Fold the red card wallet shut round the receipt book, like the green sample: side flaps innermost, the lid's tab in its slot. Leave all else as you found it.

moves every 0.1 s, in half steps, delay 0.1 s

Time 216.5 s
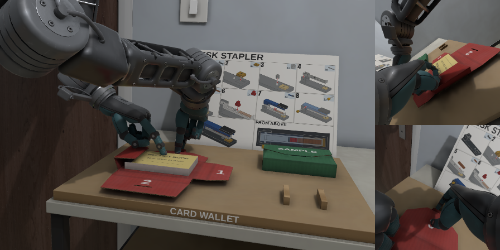C512 R495558469479598501521504598016t515526624i515570625m506544575r490541566e449495375 L475557449523597493405524521000t533422594i529390621m505460563r490462559e414501545

Ri500498500 Li496519504
Lt500501501
R496504499i500497500
R495504496497500501500t501498500
R494502494 Li496519505
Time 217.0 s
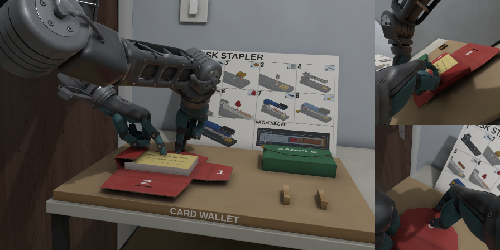C512 R495558469479598501521504598016t515526625i515570626m506544575r490541566e449495374 L475557449523597493405524521000t533422594i529390621m505460563r490462559e414501545

R494502492503502499500 Li496520505
R494502487504502499500i501495499
R494502487t499501500 Lt500500501
R496502488493498502500i501494499
R495504490482496504500i500494499
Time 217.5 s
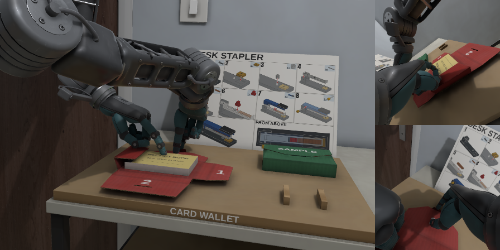C512 R495557467480598503522501597018t516524625i515571626m506544575r490541566e448495372 L475557449523597493405524521000t533422594i529390621m505460563r490462559e414501545

R495506490475494506500
R496506492475494506500
R496504492477496505500
R496504492482496504500 Li496520506
R495496490493498502500
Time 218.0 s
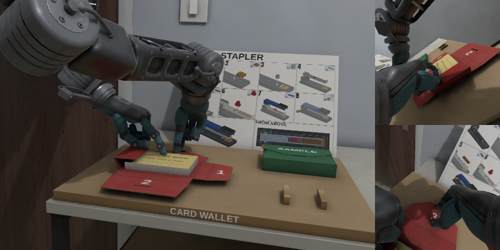C512 R494557465476596486518518597015t515525625i515566625m506544575r490541566e453494375 L475557449523597493405524521000t533422595i529390621m505460563r490462559e414501545

R495486490509502499500i500499500
R496478494515504499500
R497476501511502498500i500502501 Li497519505
R501472509507502498500i500503501
R501466515509502499500
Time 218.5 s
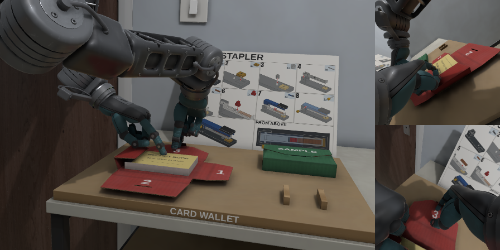C512 R494554463477597490519515597015t515525625i515566625m506544575r490541566e451493372 L475557449523597493405524521000t533422595i528390622m505460563r490462559e414501545

R502468520509502499500i500501500 Li497518505
R502478520 Lt500501500
R501488517503500499500
Li497518504
hold
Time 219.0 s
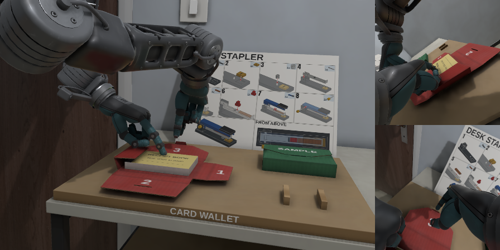C512 R495547467478597495520509597016t515525625i515568626m506544575r490541566e452493372 L475557449523597493405524521000t533422594i529390622m505460563r490462559e414501545

hold
R508502490501500503500 Li497519504
R517502476503498505500
R533500452503496509500 Li497519505
R545500435502492513500
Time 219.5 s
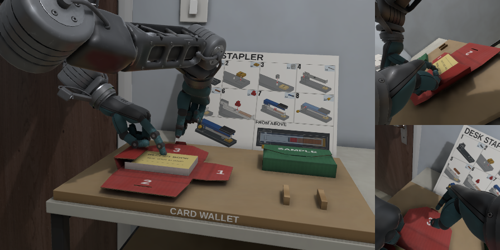C512 R496547465477597496520509598016t515525625i515568626m506544575r490541566e452493371 L475557449523597493405524521000t533422594i529390621m505460563r490462559e414501545

R556502422503492516500 Lt500499500i496519505
R559502419505492516500
R558502416505492516500
R558502416505490516500
R558502416505490516500 Lt500501500
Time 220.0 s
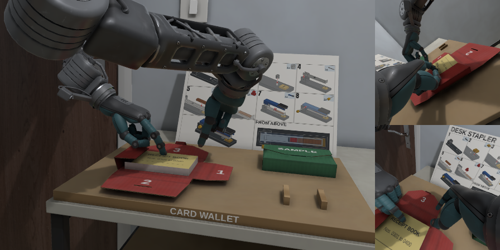C512 R509547446464593497512508599016t515525625i515568626m506544575r490541566e459487367 L475557449523597493405524521000t533421594i529390621m505460563r490462559e414501545

R560502417505490516500
R556504422503492516500 Lt500501501
R548508432502492513500
R532528454501494509500 Li497520506
R517546476501498504500
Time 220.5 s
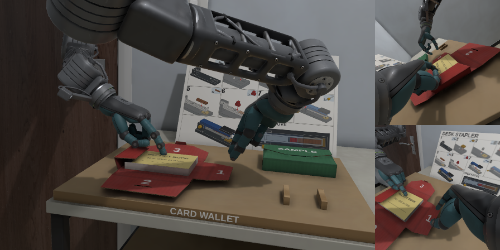C512 R523548425452588497503505600016t515525625i515568626m506544575r490541566e470482370 L475557449523597493405524521000t533422594i529390621m505460563r490462559e414501545

R499552496
R489544501
R484526505 Lt500501501i497519505
R479510506 Li497518505
R480498504
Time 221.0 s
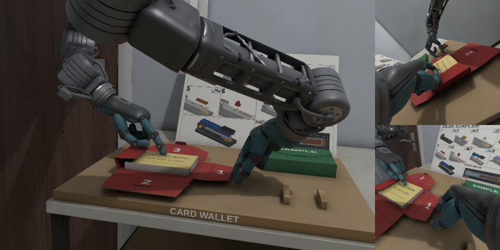C512 R524558422450587497502504600016t515525625i515568626m506544575r490541566e473483375 L475557449523597493405524521000t533422594i529390622m505460563r490462559e414501545

R477496505
R475490506i500502500 Li497517504
R477482505499498502500 Li497518504
R473474506 Li497517504
R470470507
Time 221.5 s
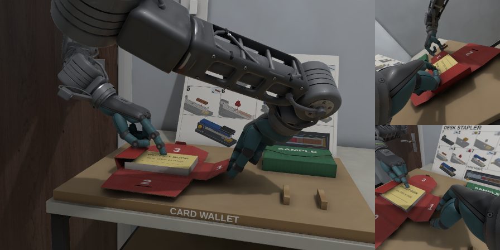C512 R521555423451587497502504600015t515525625i515567625m506544575r490541566e469484371 L475557449523597493405524521000t533422595i529391622m505460563r490462559e414501545

R468466508i500502500
R463468509
R456470511496498494500 Lt500500499i496518504
R451472513492496487500
R444480515487494483500e464490456
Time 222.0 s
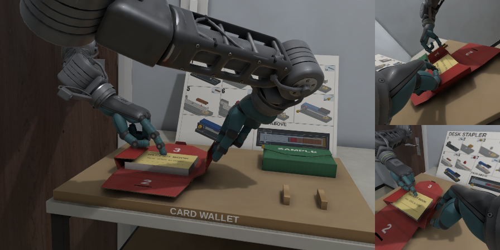C512 R513547425452587496501506600016t515525625i515569625m506544575r490541566e462484364 L475557449523597493405524521000t533422595i529390621m505460563r490462559e414501545

R444490517487494481500 Lt500500501
R444502517486494480500i500499500
R446510516486494480500
R455520514487496481500
R467526510489496484500 Li497518505
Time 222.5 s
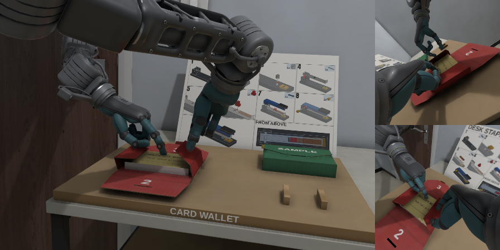C512 R500545428468593482498518598016t515525625i515569625m506544575r490541566e453482355 L475557449523597493405524521000t533422594i529390621m505460563r490462559e414501545

R483526507490498486500
R494522504493498489500
R508516501i500501501
R516508495
R524508491 Li497519505
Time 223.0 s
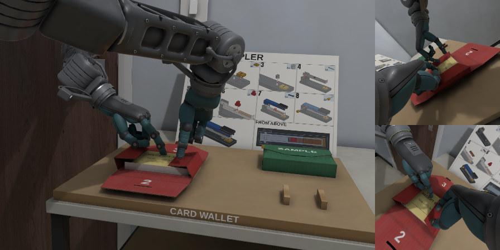C512 R496550430479595476499525597014t515525625i516566625m506544575r490541566e450483354 L475557449523597493405524521000t533422594i529389621m505460563r490462559e414501545

R529508489i498505501
R527510490i498506501 Lt500501501
R520508490i498508501 Li496520506
R509502492i498508501
R499494497i498508501
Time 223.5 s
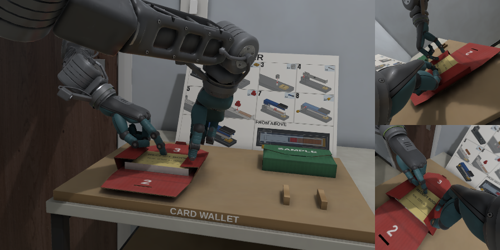C512 R503550428479595476499524597014t515525625i516565625m506544575r490541566e453483356 L475557449523597493405524521000t533422595i529390621m505460563r490462559e414501545

R491486501i499507501
R491478503 Li497519505
R500474500
R511474498i500499500 Lt500501500i497518505
R515476499i500496500
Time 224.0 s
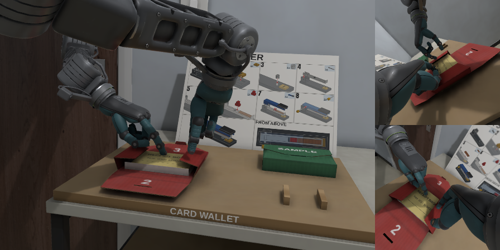C512 R502546428479595475499525597018t515525625i515573626m506544575r490541566e453481354 L475557449523597493405524521000t533422595i528390622m505460563r490462559e414501545

R511480499 Li497518504
R506480500
R507482498i500498499
Lt500500501i497519504
hold
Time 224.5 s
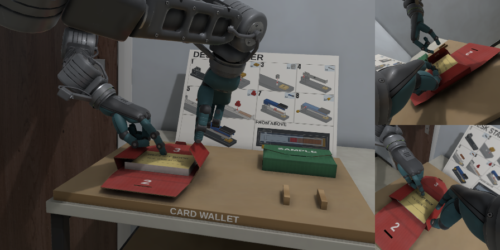C512 R505540427479595475499525597016t515525625i515569626m506544575r490541566e455480354 L475557449523597493405524521000t533422594i529390621m505460563r490462559e414501545

hold
R492500493505502497500 Li497519505
R486500485512506496500
R475500468520510492500
R470498458525514487500
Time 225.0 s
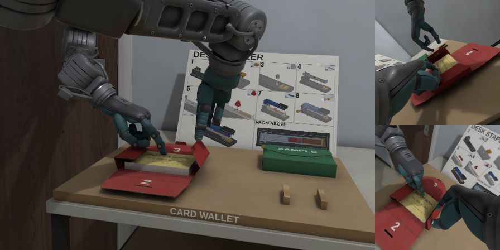C512 R504540426480596479501522598016t515525625i515568625m506544575r490541566e452479351 L475557449523597493405524521000t533422595i529390621m505460563r490462559e414501545

R466498451530514487500
R466498451532514486500
R465498452532516486500
R464502450532516487500
R465510446530512485500 Lt501500500i497520506
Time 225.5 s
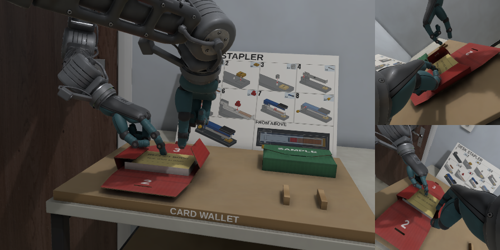C512 R496539414492599509516493598016t515525625i515568625m506544575r490541566e429464334 L475557449523597493405524521000t533422595i529390621m505460563r490462559e414501545

R465518440530510485500
R463530435531510483500
R466540438529508484500
R475552456523504487500 Li497518505
R486558478518502491500 Lt499500500
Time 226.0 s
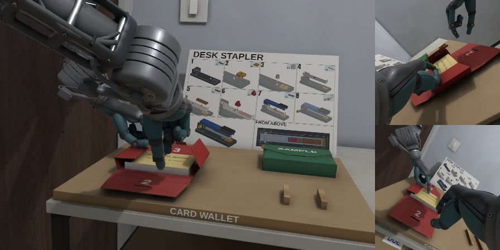C512 R488546399506594534521466592016t515525625i515568625m506544575r490541566e415460332 L475557449523597493405524521000t533422594i529390622m505460563r490462559e414501545

R495556496
R500544506503500499500 Li497518505
R502524511 Li497518505
R501508515500500500500
R501496515
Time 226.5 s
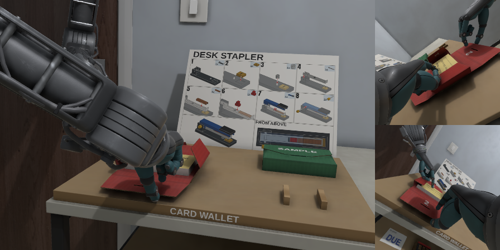C512 R487556399509591540521459589016t515525625i515568625m506544575r490541566e413469337 L475557449523597493405524521000t533422594i529390622m505460563r490462559e414501545

R502490518 Li497517504
R504480520e507488492 Lt500501501
R502472524t501506499e508482488 Li497518504
R504464531t501509498 Li497519504
R504460537t502511498
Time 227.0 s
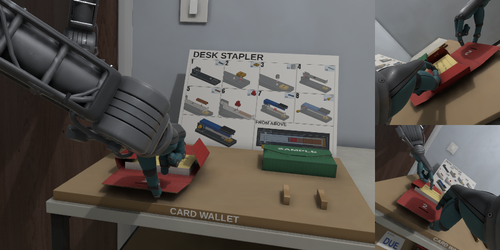C512 R488552402510592539521460589024t514517625i515568625m506544575r490541566e414466336 L475557449523597493405524521000t532422594i527390621m505460563r490462559e414501545

R506458544t503514498
R506460551t504518498 Li500518504
R507468559502500501500t504520497 Li501517504
R511472556497500501500t502511498 Li501517505
R514474559495500503500t501506499
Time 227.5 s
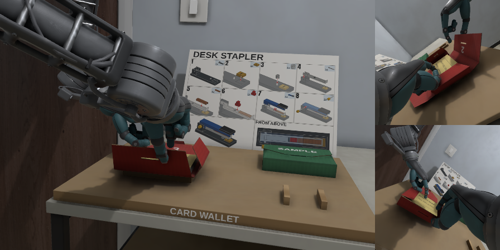C512 R490543412509592539521460589012t516529623i515568625m506544575r490541566e417463334 L475557449523597493405524521000t532422594i527391621m505460563r490462559e414501545

R515480568493500502500t500502500 Li501518505
R516494573491500501500t500499500
R514508570491500503500t500498501
R513520561491500503500t499497501 Lt501501500i501518505
R511528550491500501500t499499501
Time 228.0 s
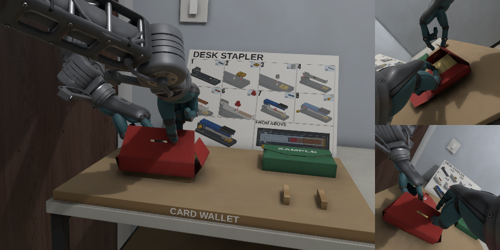C512 R494540428508594532521467592012t516529623i515568625m506544575r490541566e425469337 L475557449523597493405524520000t532422594i528390621m505460563r490462559e414501545

R507534534493500502500t498499500
R502532518495500503500
R500526506t499499500 Lt500500501
R497518501t499499500 Li500517504
hold
